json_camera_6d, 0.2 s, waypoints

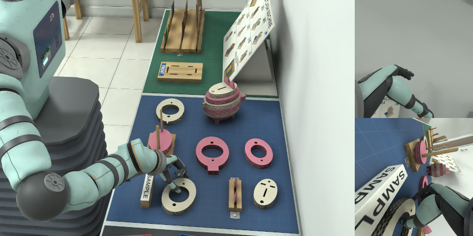R 13 176 1183, 53 77 36, 33 -58 74, 29, tips 13 11 104, 13 68 105, 5 37 62. L 61 -502 1239, 23 88 -42, -97 24 -2, 81, tips 13 10 103, 18 -89 104, 3 -89 105. Base. Camera 877, -2 -79 -61
{"right": {"position": [0.013, 0.176, 1.183], "rotation": [-0.781, 0.275, 0.560, 0.328, -0.582, 0.744], "gripper": 0.029, "thumb": [0.013, 0.011, 0.104], "index": [0.013, 0.068, 0.105], "middle": [0.005, 0.037, 0.062]}, "left": {"position": [0.061, -0.502, 1.239], "rotation": [-0.089, -0.416, -0.905, -0.970, 0.242, -0.015], "gripper": 0.081, "thumb": [0.013, 0.010, 0.103], "index": [0.018, -0.089, 0.104], "middle": [0.003, -0.089, 0.105]}, "base": [0.000, 0.000, 0.000]}

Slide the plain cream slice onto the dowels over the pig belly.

{"right": {"position": [0.013, 0.176, 1.183], "rotation": [-0.781, 0.275, 0.560, 0.329, -0.582, 0.744], "gripper": 0.021, "thumb": [0.013, 0.017, 0.104], "index": [0.013, 0.063, 0.105], "middle": [0.005, 0.037, 0.063]}, "left": {"position": [0.061, -0.502, 1.239], "rotation": [-0.088, -0.416, -0.905, -0.970, 0.241, -0.016], "gripper": 0.081, "thumb": [0.013, 0.010, 0.103], "index": [0.018, -0.089, 0.104], "middle": [0.003, -0.089, 0.105]}, "base": [0.000, 0.000, 0.000]}
